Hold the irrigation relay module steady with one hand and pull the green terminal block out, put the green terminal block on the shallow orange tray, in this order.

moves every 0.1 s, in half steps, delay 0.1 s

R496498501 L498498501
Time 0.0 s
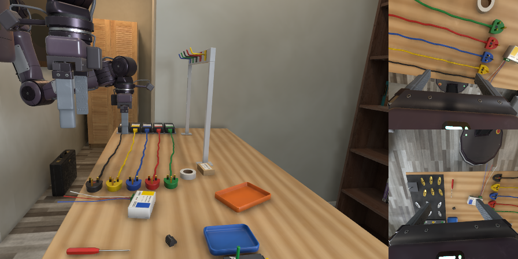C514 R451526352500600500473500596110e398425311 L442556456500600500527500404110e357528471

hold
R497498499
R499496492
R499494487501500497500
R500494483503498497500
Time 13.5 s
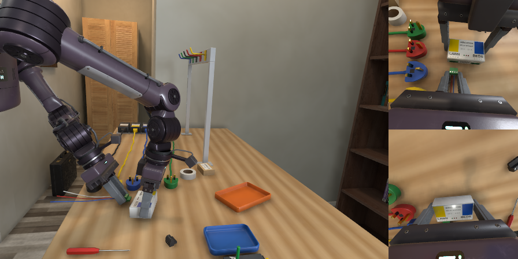C514 R475592393482598500498500400089e435489351 L458592400559581500499501400019e376553476

L496498501
hold
hold
R494498500499498503500 L482498503499500509500
R490500502500496506500 L467500503498500518500
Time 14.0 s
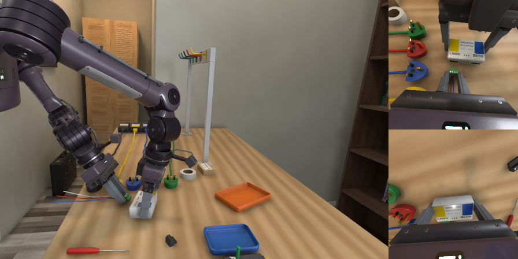C514 R475592393482598500498500400089e435489351 L457592400558581500499501400019e376554476

L473502502499500513500
R496498501500500500517 L487502501500500504517
hold
hold
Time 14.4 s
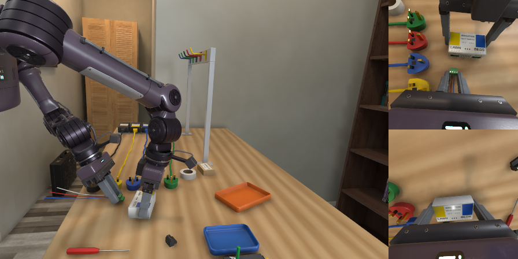C514 R474592393479598500499500400089e436489352 L453593400552586499499500400019e372556474

hold
hold
hold
hold
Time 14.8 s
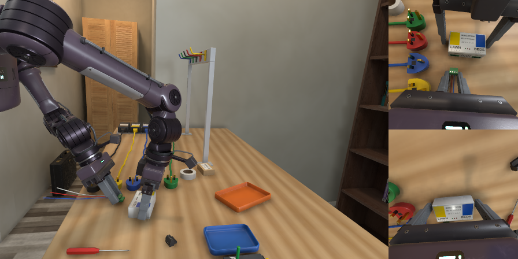C514 R474592393479598500499500400106e436489352 L453593400551586499499500400019e372556474

hold
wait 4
R497498499
hold
hold
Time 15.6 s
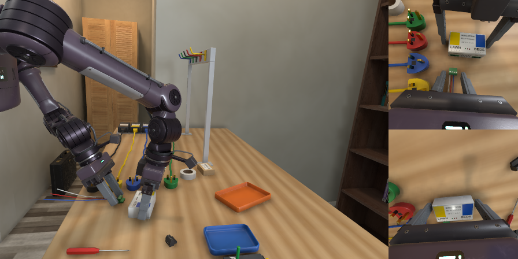C514 R474592393480598500499500400106e436489352 L453593400551586499499500400036e372556474

hold
R498484501 L494486502
R498470501 L492470501
R498458501 L490458502
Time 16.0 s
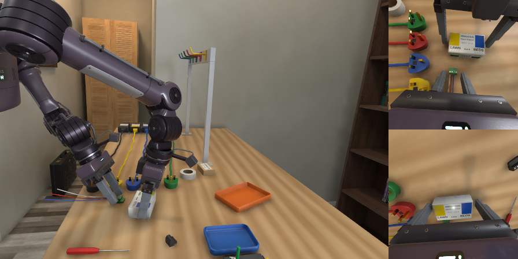C514 R475590393480598500499500400106e436489352 L452591400551586499499500400036e372556474

R498454501499500498460 L485450506
R491458506500500485460 L472442528
R480468508499500470460 L458440556
R468480511499500464500 L451448578
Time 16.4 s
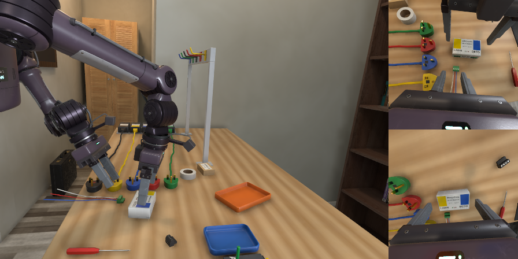C514 R474581393488599500499500400106e434484347 L448579404551586499499500400036e372557476

R462490513500500461500 L450458591
R460498514500500461460 L452466596
R460498514500500463460e486492475 L454468596
R460498514500500463471e492494486 L453468594e432518536
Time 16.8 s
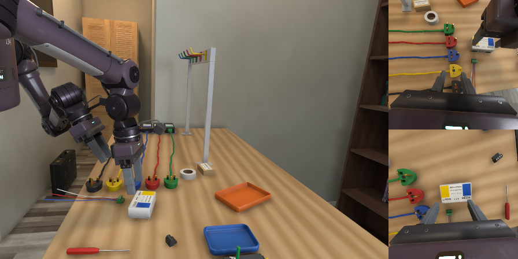C514 R466580396517598499499500400066e429482334 L437570424552586499498499400036e361561489

R460498514500500463500 L456470589e431514527
R458498513499500464500 L472482554e458506514
R462502513499500464500 L490496519e488500503
R472516511500500463500 Le502500499
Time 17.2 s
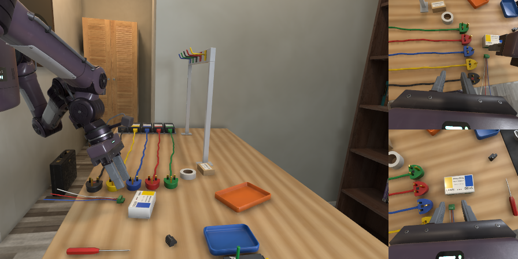C514 R457579399544590499499500400040e428481333 L430565439552586499498499400036e348564495

R481526507499500464500
R491516504500500478500
L496498501
R496498500499500498500
